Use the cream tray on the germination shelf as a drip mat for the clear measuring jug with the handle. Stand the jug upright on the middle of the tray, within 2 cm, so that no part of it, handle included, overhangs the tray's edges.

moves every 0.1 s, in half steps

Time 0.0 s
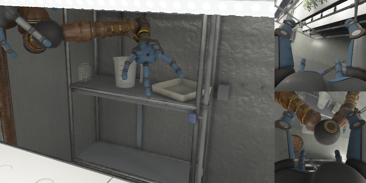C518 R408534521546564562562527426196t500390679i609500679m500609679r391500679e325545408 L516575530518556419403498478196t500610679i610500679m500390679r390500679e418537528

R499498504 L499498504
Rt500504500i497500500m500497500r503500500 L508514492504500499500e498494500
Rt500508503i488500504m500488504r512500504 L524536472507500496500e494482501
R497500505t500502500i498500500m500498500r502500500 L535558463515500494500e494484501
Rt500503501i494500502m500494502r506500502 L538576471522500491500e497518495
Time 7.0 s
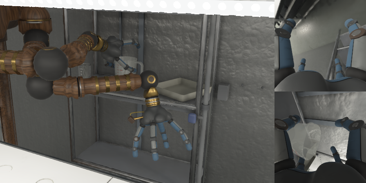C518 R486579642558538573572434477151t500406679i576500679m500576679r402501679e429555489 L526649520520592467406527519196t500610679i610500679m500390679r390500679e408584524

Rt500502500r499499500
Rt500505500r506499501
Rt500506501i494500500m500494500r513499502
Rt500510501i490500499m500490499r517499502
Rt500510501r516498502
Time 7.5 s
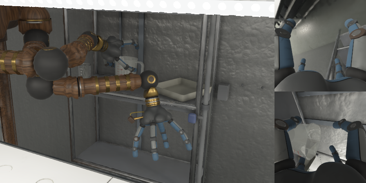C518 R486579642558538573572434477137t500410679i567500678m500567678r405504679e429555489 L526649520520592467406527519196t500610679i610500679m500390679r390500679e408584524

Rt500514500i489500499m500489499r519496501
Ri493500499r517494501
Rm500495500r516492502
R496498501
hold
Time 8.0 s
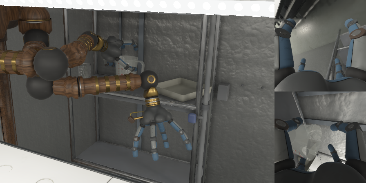C518 R486579642558538573572434477125t500414678i559500677m500558678r406507679e429555489 L526649520520592467406527519196t500610679i610500679m500390679r390500679e408584524

Rr516489502
hold
R494496499
hold
hold
hold
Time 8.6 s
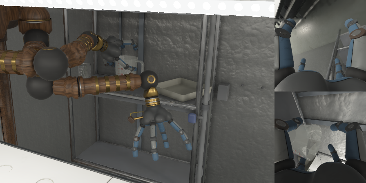C518 R486578642558538573572434477125t500414678i559500677m500558678r406507679e429555489 L526649520520592467406527519196t500610679i610500679m500390679r390500679e408584524

R502482500
R509466496
R524454490e494454491
R541450482r516488502e491446488
R564460475500502500500e494464491
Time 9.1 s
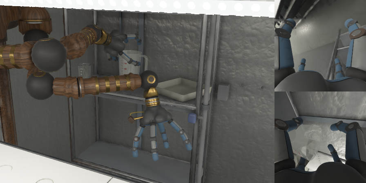C518 R492570640558538573572434477125t500414678i559500677m500558678r406507679e428547488 L526649520520592467406527519196t500610679i610500679m500390679r390500679e408585524

R581480469500506500500e497480497
R589494467500510500500e498486500
R589498467500512498500e502498508
R587496470500514498500e502502510
R587496470500516500500e504500516
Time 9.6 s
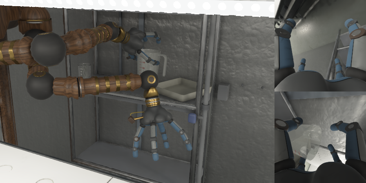C518 R517567630564538567570435470125t500414678i559500677m500558678r405506679e428543489 L526649520520592467406527519196t500610679i610500679m500390679r390500679e408584524

R585498468500518500500e507506523
R585498468500518498500e508508527
R587498468500516498500e507504529
R587496466500516498500e508502533
R577498470500514500500e508506535
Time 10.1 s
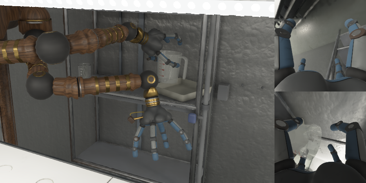C518 R543567621573538557564435460125t500414678i559500677m500558678r405506679e430543496 L526649520520592467406527519196t500610679i610500679m500390679r390500679e408585524

R564498475500510500500e508506533
R545498481500508498500e503504524
R526496488e504504519
R509496496e500504510
R498498499
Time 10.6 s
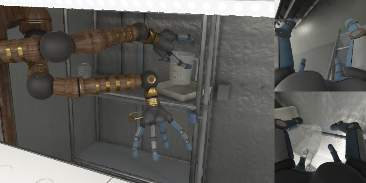C518 R555567616576537553562434457125t500414678i559500677m500558678r405506679e431543502 L526649520520592467406527519196t500610679i610500679m500390679r390500679e408584524

hold
hold
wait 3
R494498499
hold
hold
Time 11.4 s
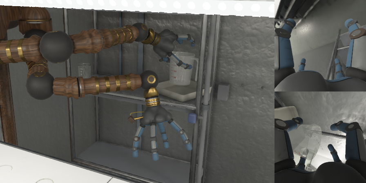C518 R555567616576537552562434457125t500414678i559500677m500558678r405506679e431544501 L526649520520592467406527519196t500610679i610500679m500390679r390500679e408584524

hold
R497516505
R500534508
R502542508
R499540504e504526507 L498498500
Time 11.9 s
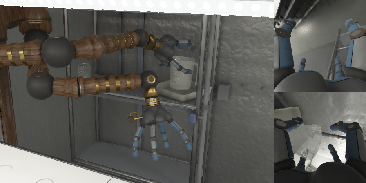C518 R556575617576538552562434457125t500414678i559500677m500558678r405506679e432548503 L526649520520592467406527519196t500610679i610500679m500390679r390500679e408585524

R496530501e503520505
R494518499e500514502
R491508498
hold
hold
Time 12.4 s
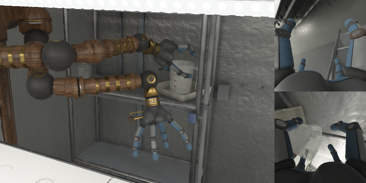C518 R556579617577537552562434457125t500414678i559500677m500558678r405506679e432551503 L526649520520592467406527519196t500610679i610500679m500390679r390500679e408585524

hold
R496500501t499508501r513491502
Rt500503500r504497501
Rt500499500i501500500m500501500r499500500
Rt500499500i502500500m500502500r499499500
Rt500498500i503500500m500503500r498499500
Rt500498500i503500500m500503500r498499500
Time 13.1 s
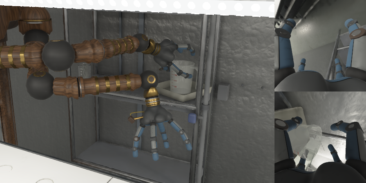C518 R556579617576537552562434457129t500411678i560500677m500560678r403508679e432551503 L526649520520592467406527519196t500610679i610500679m500390679r390500679e408585524

Rt500495499i508500500m500508500r494497500
Rt500492500i519500501m500519501r488495500
Rt500488500i529500501m500529501r488494500
Rt500487501i532500501m500533500r493496500
Rt500489500i527500500m500527499r499498500
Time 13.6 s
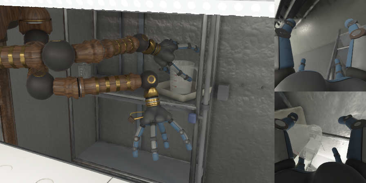C518 R556579617576537552562434457178t500396679i593500679m500593679r389501678e432551503 L526649520520592467406527519196t500610679i610500679m500390679r390500679e408585524

Rt500495501
Rt500500501m500507500
Rt500503500r500499500
hold
hold
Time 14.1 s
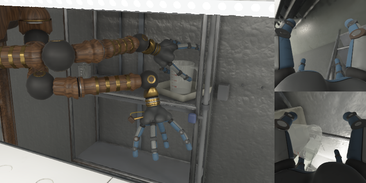C518 R556579617576537552562434457190t500395679i604500679m500605679r390500679e432551503 L526649520520592467406527519196t500610679i610500679m500390679r390500679e408585524

R493496497
R481490490
R464482478
R444474464e488490439
R430468453e480480422
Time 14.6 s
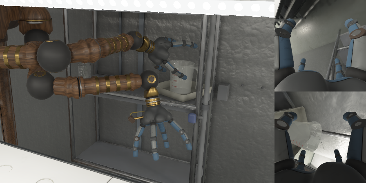C518 R548575612577537552561434457190t500395679i604500679m500604679r390500679e430550494 L526649520520592467406527519196t500610679i610500679m500390679r390500679e408584524

R420464447r502500500e474476416
R418464445r503500500e470482415
R423466450r504500500e470482425
R433472458r503500500e471482435
R452478470e477484454
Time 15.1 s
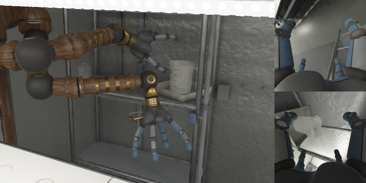C518 R528566598577537552561434457190t500395679i604500679m500604679r395500679e423545473 L525649520520592467406527519196t500610679i610500679m500390679r390500679e408584524

R469488482e485488473
R483494496e493496485
R494498501
hold
hold
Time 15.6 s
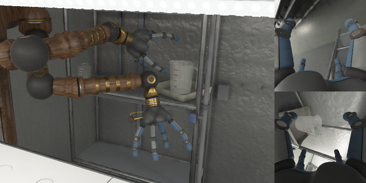C518 R525565596577537552562434457190t500395679i604500679m500604679r395500679e421543469 L526649520520592467406527519196t500610679i610500679m500390679r390500679e408584524

hold
hold
hold
R497498503
hold
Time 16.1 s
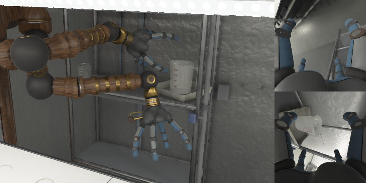C518 R525565596576537552562434457190t500395679i604500679m500604679r395500679e421543469 L526649520520592467406527519196t500610679i610500679m500390679r390500679e408584524

hold
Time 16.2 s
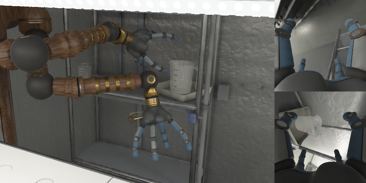C518 R525565596576537552562434457190t500395679i604500679m500604679r395500679e421543469 L526649520520592467406527519196t500610679i610500679m500390679r390500679e408584524

hold
hold
hold
hold
hold
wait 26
done
